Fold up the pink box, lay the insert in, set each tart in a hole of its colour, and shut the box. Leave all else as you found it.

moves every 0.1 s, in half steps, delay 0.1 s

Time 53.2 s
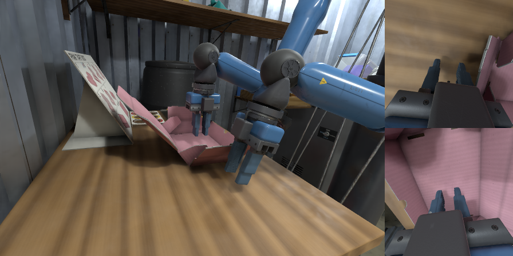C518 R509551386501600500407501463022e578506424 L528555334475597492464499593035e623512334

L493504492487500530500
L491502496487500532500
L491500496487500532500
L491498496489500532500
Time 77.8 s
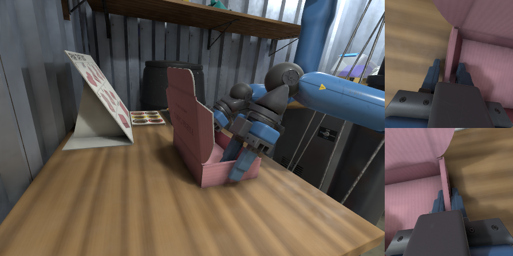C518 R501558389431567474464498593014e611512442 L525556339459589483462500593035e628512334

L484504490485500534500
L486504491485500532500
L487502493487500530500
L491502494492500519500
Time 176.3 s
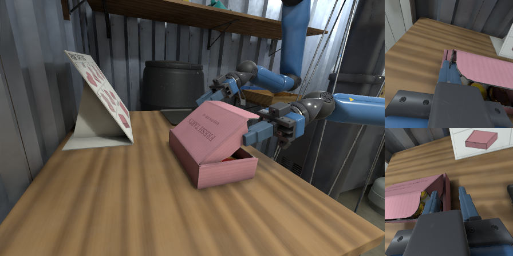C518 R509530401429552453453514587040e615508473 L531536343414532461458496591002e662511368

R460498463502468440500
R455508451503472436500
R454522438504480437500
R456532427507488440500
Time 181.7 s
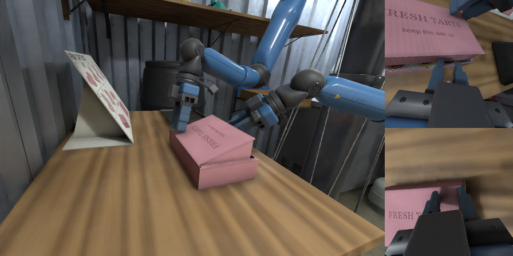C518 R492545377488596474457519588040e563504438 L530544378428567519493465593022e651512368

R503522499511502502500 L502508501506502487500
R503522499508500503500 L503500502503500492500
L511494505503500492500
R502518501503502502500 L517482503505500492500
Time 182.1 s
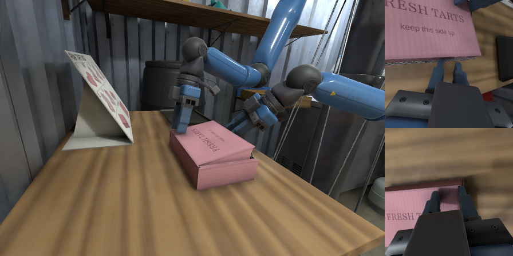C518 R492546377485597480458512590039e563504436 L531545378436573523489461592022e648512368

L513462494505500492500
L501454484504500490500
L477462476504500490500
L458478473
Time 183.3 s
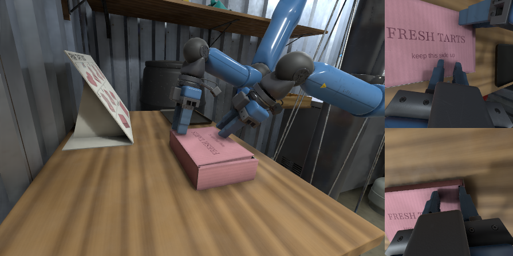C518 R492547377484597482458510590040e563504436 L523543372443578527485458590021e634510366

hold
hold
R502494501 L498486499
R502472504 L502460494498500496500
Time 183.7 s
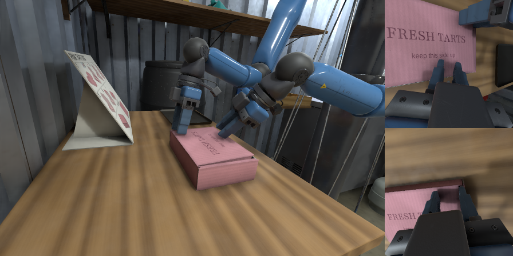C518 R492547377484597483458509590040e563503435 L523543372443578527485458590021e635510366

R503452507497500501500 L517446466493496493500
R510444518498500503500 L536452431487492487500
R525450554498500506500 L551466404482490484500
R537460587501502510500 L559476388479488480500
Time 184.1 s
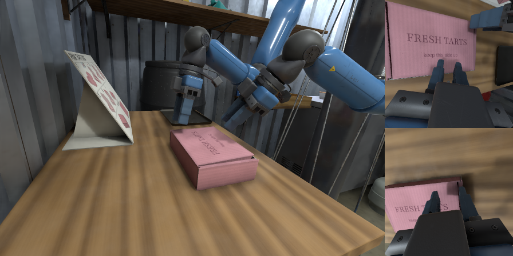C518 R493538379484597482458510590040e564504436 L527534363447582521480464591022e633510365

R543468605503502511500 L560482382478488479500
R545472609503502511500 L558482381476488478500
R546474611503502511500 L560482379476486478500
R541476604503502511500 L556482389478488479500
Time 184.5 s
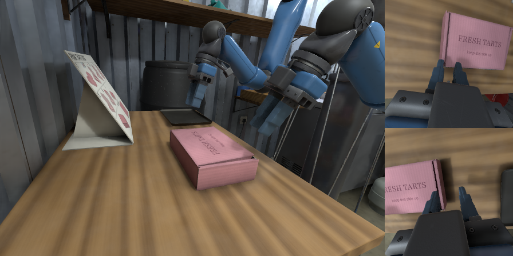C518 R502530400476596483459506591040e577510448 L540529338459591502468483593022e632510361

R526486564 L536488431485492486500
R511496521
L500502496
hold
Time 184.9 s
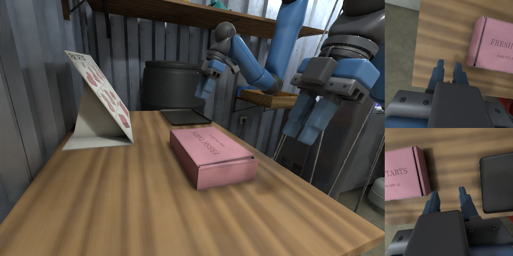C518 R508526415471594484459503591040e586512455 L548526323468594490461496592022e630509358

hold
hold
L502500501
hold
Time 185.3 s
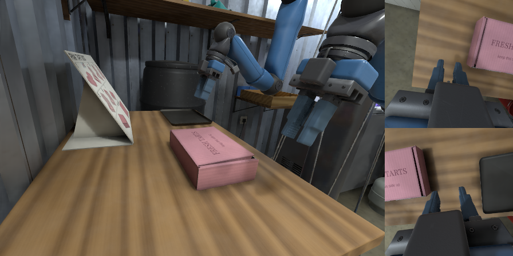C518 R508526414471595484459503591040e586512455 L548527323469594490461497592022e630509358

hold
hold
R499500502500500500540 L500500500500500500540
R500500500499500502540 L500500500500500500540
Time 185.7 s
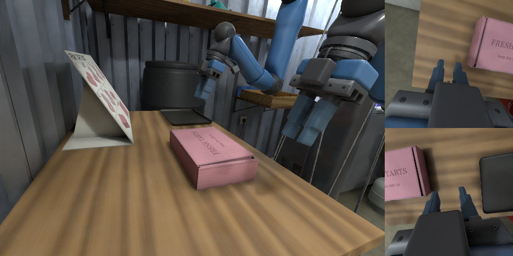C518 R508526414471594484459503591040e586512455 L548527323469594490461497592022e630509358

R500500500499500502540 L500500500500500500540
R502500501500500500540 L500500500500500500540
R502500501500500500540 L500500500500500500540
R500500500500500500537 L500500500500500500535
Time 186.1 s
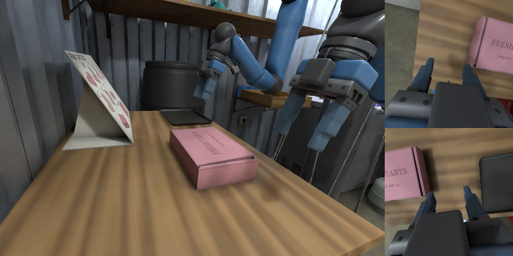C518 R508526415471594484459503591064e587512455 L548527323469594490461497592066e630509358

hold
hold
hold
hold
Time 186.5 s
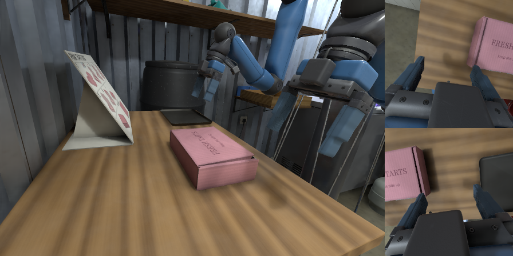C518 R508526415471594484459503591094e587512455 L548527323469594490461497592094e630509358

hold
hold
hold
hold
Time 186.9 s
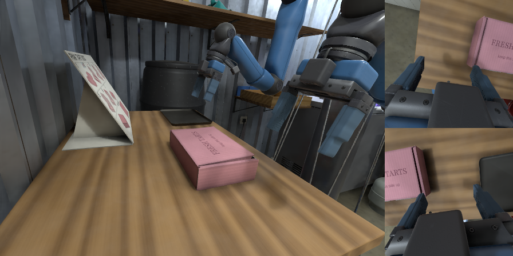C518 R508526415471594484459503591094e587512455 L548527323469594490461497592094e630509358

hold
hold
hold
hold
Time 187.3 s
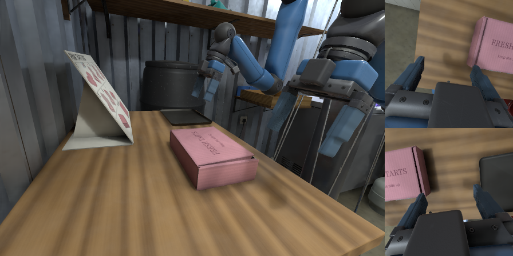C518 R508526415471594484459503591094e587512455 L548527323469594490461497592094e630509358

done
